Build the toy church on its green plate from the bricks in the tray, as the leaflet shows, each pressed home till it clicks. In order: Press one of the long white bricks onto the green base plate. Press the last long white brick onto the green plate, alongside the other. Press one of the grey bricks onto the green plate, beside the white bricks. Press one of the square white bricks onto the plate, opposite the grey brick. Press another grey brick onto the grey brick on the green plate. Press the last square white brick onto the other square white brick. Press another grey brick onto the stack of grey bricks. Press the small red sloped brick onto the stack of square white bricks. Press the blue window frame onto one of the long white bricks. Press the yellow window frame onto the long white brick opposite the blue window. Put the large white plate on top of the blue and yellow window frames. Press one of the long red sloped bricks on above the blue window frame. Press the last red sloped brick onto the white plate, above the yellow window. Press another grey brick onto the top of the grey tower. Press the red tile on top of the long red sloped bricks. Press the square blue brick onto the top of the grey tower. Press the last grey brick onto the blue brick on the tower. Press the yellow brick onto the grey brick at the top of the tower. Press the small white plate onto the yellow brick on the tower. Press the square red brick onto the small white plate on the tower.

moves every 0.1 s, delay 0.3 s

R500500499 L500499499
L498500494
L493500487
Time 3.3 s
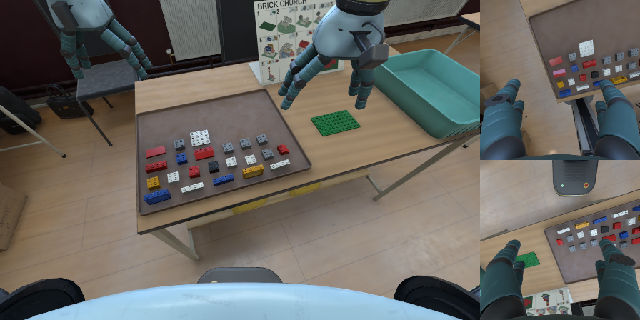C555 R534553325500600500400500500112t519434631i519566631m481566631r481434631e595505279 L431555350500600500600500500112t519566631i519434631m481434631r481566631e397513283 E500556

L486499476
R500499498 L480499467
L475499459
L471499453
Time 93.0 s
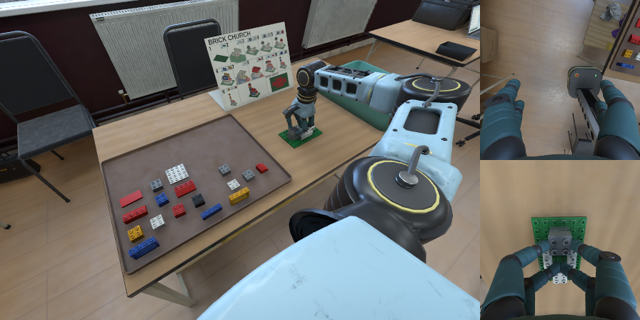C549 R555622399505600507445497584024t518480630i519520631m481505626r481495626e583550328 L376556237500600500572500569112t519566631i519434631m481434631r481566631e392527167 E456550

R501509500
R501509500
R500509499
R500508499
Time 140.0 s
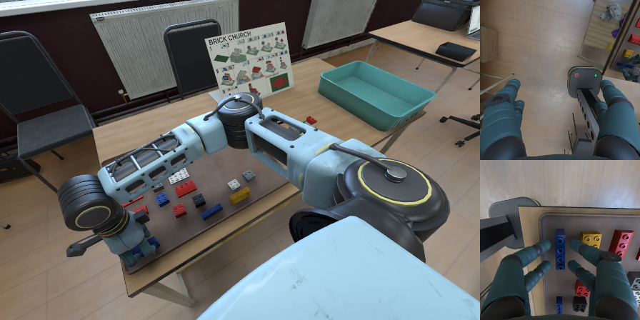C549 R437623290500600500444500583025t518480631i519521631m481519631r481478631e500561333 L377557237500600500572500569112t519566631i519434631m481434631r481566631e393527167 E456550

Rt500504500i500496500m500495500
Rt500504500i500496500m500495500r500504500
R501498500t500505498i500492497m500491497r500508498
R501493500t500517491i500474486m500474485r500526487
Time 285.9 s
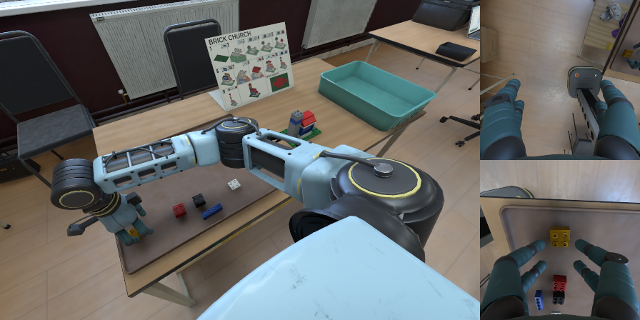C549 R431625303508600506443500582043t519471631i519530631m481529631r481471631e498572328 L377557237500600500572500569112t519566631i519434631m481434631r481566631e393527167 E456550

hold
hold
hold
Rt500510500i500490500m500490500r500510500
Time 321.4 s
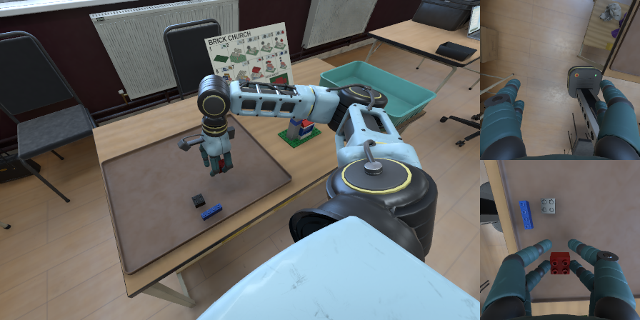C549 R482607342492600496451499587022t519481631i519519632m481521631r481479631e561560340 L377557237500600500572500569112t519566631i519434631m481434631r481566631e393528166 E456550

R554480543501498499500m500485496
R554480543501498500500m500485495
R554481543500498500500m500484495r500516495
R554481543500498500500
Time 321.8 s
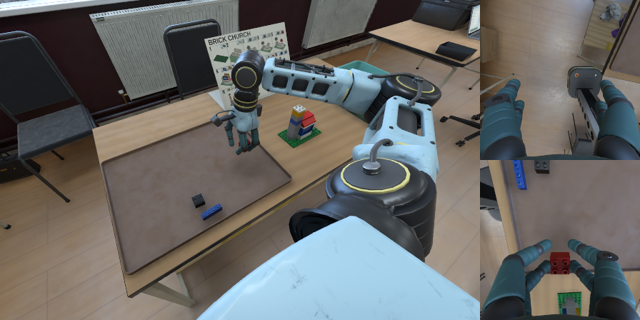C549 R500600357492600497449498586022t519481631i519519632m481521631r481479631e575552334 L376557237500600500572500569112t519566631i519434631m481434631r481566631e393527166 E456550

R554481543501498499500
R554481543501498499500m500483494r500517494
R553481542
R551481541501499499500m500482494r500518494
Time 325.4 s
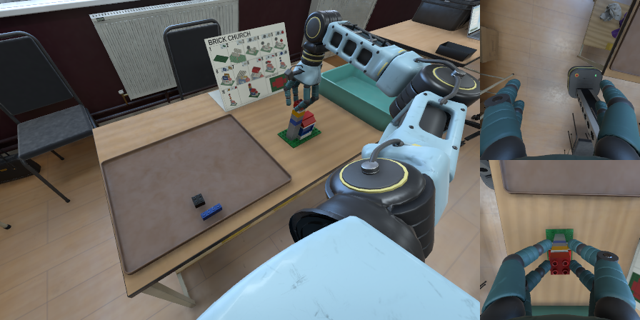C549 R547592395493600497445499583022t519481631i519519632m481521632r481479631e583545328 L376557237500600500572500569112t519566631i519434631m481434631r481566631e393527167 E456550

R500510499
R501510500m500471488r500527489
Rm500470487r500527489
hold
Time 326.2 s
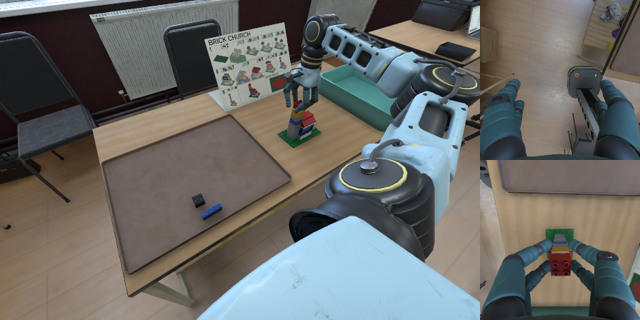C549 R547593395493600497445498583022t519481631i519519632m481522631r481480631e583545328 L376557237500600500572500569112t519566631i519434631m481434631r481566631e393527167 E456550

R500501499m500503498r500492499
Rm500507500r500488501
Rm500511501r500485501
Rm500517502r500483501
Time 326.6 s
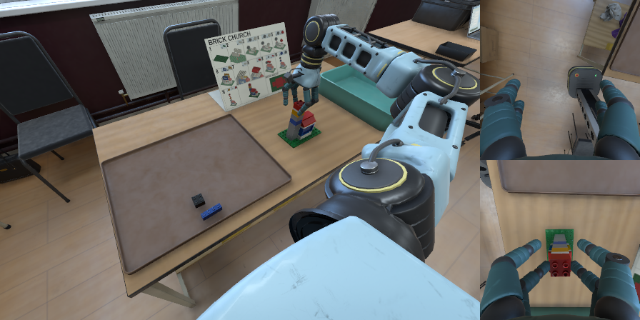C549 R546594395493600497445499583060t519461632i519537631m481522629r481477630e583545328 L376557237500600500572500569112t519566631i519434631m481434631r481566631e392527167 E456550

Rt500499500m500517502r500486501
Rm500513501r500491500
hold
R501496499
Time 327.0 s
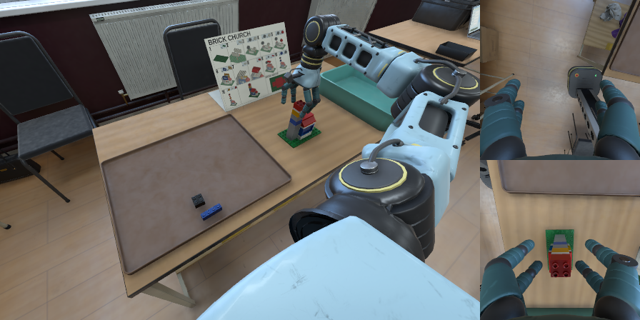C549 R546594395492600497445499583073t519455631i519545631m481538631r481459631e583545328 L376557237500600500572500569112t519566631i519434631m481434631r481566631e392527166 E456550

R501490499
R501483499
R500478499
R500480499
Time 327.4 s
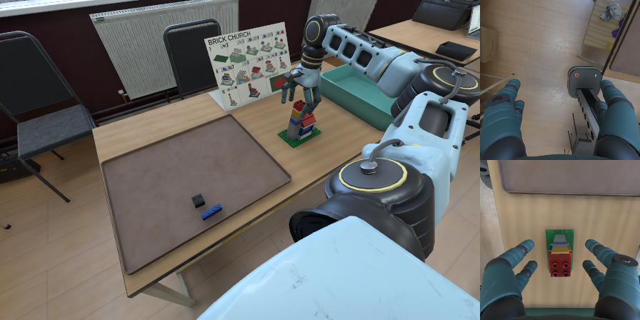C549 R546593395492600497445499583074t519455631i519545631m481545631r481455631e583545328 L376557237500600500572500569112t519566631i519434631m481434631r481566631e392527166 E456550

R500487499
hold
hold
hold
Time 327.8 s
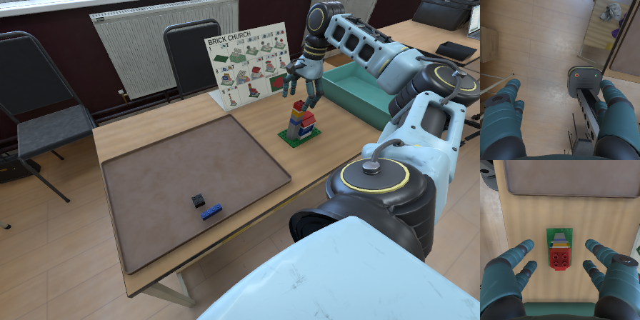C549 R547587395492600497445499583074t519454631i519545631m481545631r481455631e582545328 L376557237500600500572500569112t519566631i519434631m481434631r481566631e392527166 E456550

R502492497t500497500i500503500m500503500r500497500
R505484495
R513478489t500498500
R521477483e515492486
R529479477
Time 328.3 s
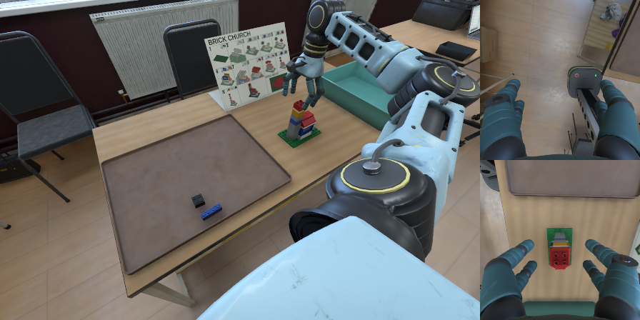C549 R547586395492600497445499583075t519454631i519545631m481545631r481454631e582545328 L376557237500600500572500569112t519566631i519434631m481434631r481566631e392527166 E456550

R533482473
R533487473
R529489476
R523492481
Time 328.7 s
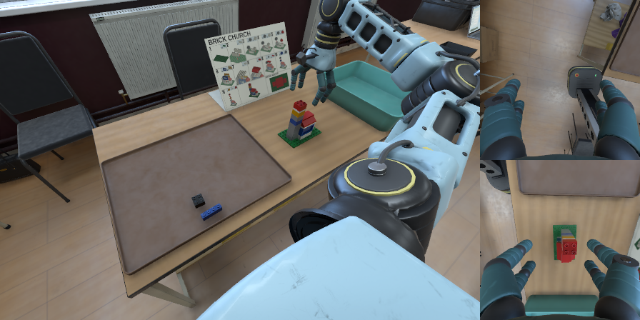C549 R553578390492600497445498583079t519452631i519547631m481547631r481452631e587542324 L376557237500600500572500569112t519566631i519434631m481434631r481566631e393527166 E456550

R517494486
R511496491
hold
hold
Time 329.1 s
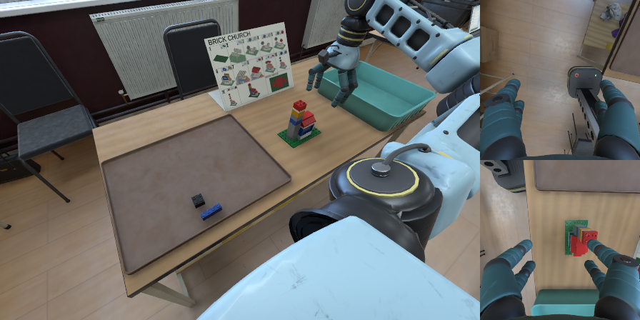C549 R562575383492600497445498583079t519452631i519547631m481548631r481452631e593538315 L376557237500600500572500569112t519566631i519434631m481434631r481566631e392527167 E456550

hold
hold
hold
hold
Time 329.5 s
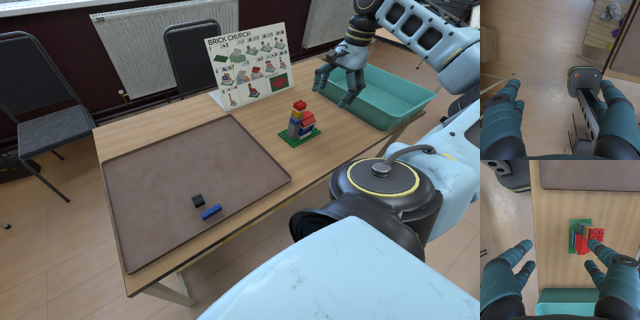C549 R565574380492600497445498583079t519452631i519547631m481548631r481452631e595537312 L376557237500600500572500569112t519566631i519434631m481434631r481566631e392527167 E456550

hold
hold
hold
hold
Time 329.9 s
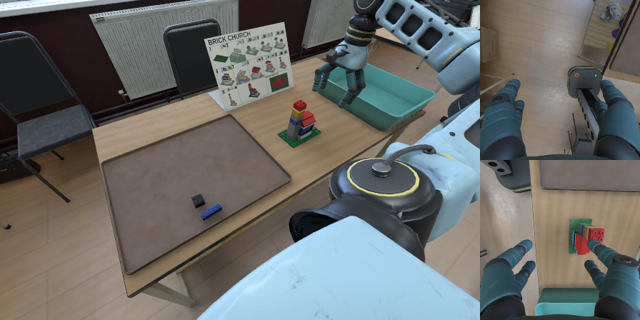C549 R565574380492600497445499583079t519452631i519547631m481548631r481452631e595537312 L376557237500600500572500569112t519566631i519434631m481434631r481566631e392527167 E456550

hold
hold
hold
hold
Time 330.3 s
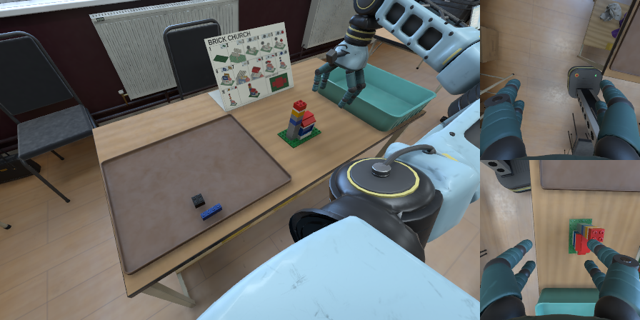C549 R565574380492600497445499583079t519452631i519547631m481548631r481452631e595537312 L376557237500600500572500569112t519566631i519434631m481434631r481566631e392527167 E456550

done
